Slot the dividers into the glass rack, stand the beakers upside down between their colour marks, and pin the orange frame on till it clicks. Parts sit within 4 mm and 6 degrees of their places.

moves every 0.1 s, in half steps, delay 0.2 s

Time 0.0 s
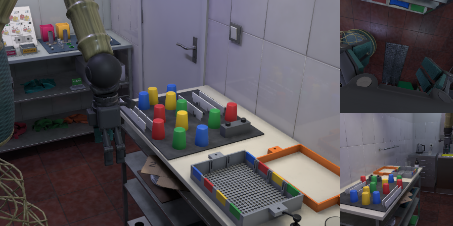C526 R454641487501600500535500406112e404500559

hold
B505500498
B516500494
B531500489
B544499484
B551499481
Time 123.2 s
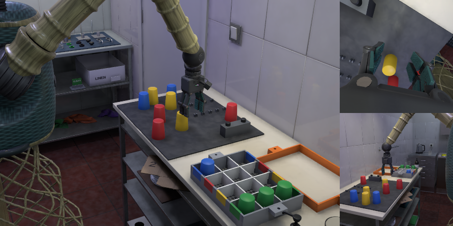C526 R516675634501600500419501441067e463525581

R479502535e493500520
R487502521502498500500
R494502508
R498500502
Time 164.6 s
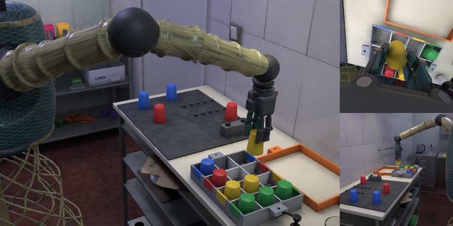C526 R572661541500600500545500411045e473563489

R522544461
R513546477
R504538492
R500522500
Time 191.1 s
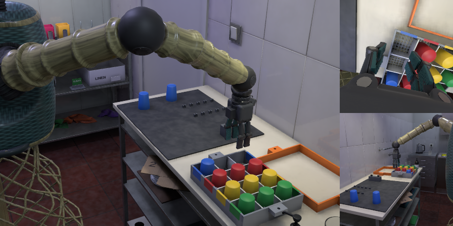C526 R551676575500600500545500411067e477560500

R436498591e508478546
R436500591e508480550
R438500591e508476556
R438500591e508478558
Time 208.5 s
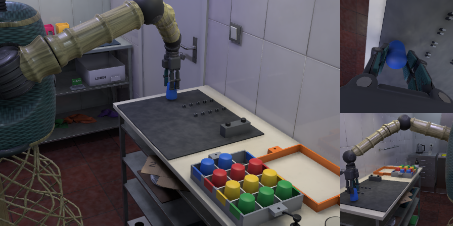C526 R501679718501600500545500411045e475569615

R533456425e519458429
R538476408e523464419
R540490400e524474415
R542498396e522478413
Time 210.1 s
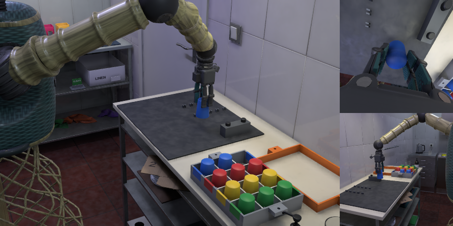C526 R535671631500600500545500411045e486553542

R542500396e491506424
R542498398e489508424
R542498398e487510426
R542498398e485510431
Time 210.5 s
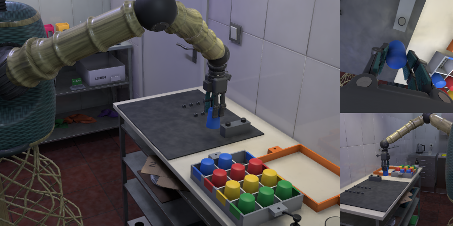C526 R544671608500600500545500411045e484555525

R542498398e485514433
R540500396e485516435
R540500398e483516439
R538498404e484516445
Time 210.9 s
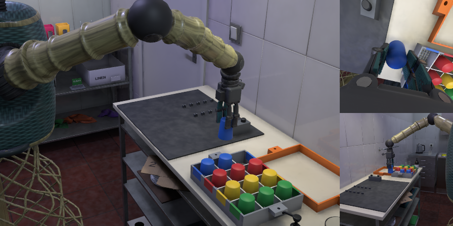C526 R553671585500600500545500411045e481558509

R534500412e486516453
R529502429
R522506447
R513510469
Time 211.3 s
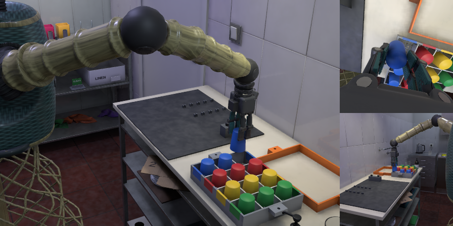C526 R560671568500600500545500411045e478562498

R505514486
R500510496
hold
hold
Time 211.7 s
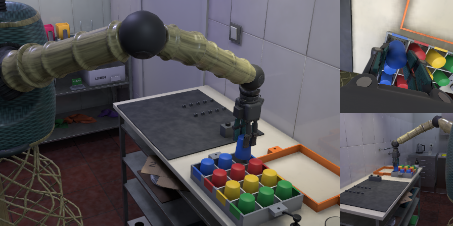C526 R562674564500600500545500411045e478564497

hold
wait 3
R498498504
hold
hold
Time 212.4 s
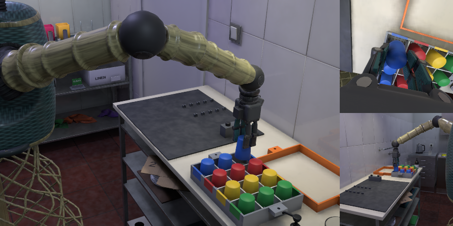C526 R562674564500600500545500411045e478563497

hold
R500514500
R500534500
R500550500e512526501
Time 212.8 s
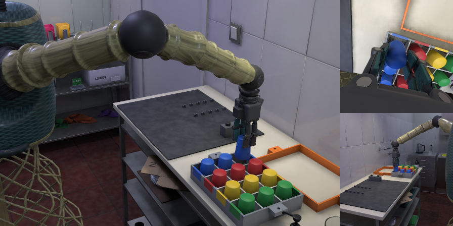C526 R562674564500600500545500411045e478564497

R498554500e512530499
R498544500
R498528502
R498514502
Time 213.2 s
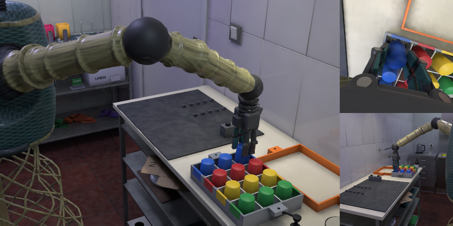C526 R562686564500600500545500411045e481569498

R500506500
R500502500
R500502500500500500511
hold
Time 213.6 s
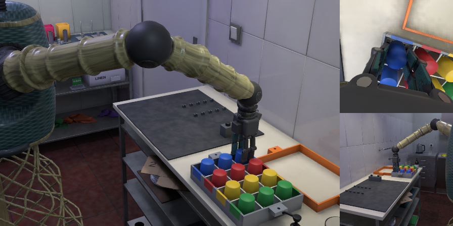C526 R562688564500600500545500411045e481570499

hold
hold
hold
hold
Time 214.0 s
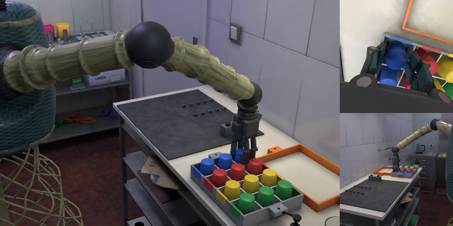C526 R562688564500600500545500411057e481570499

hold
R500474502
R500450502
R508444508
R521456517e503492512
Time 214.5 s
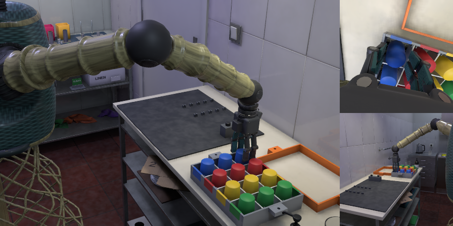C526 R562681564500600500545500411057e480567498

R543470532500498500500e517508531
R562486541500498500496e530518555
R574496553500498500500e539526574
R580500557500498500500e541536582
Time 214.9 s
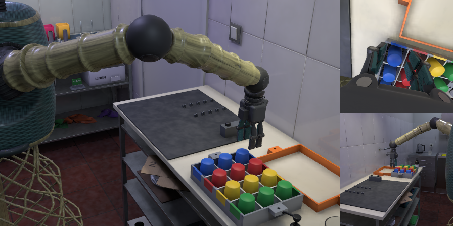C526 R571676570500600500546500411056e483568505

R581508559e542546586
R578516557500498498500e540552588
R570526547e534554583
R558534540500498498500e527556573
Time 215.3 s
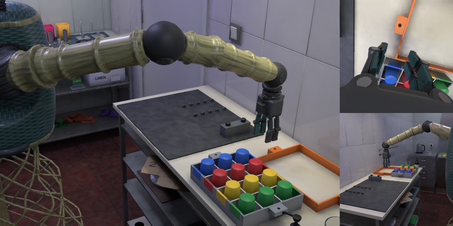C526 R591678583499600500547501412053e493578524

R539540528e518550553
R523540519e511540532
R510534508
R504522502
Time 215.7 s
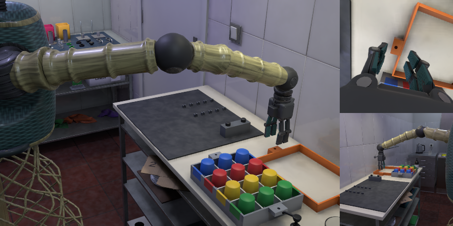C526 R598686589499600500548500412053e497589537

R500510500
hold
hold
hold
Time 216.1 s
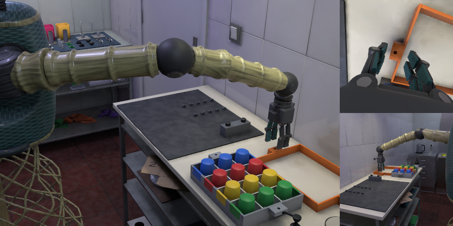C526 R599688589500600500548500412053e498591538

hold
hold
R500500498
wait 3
R498510500500498500500
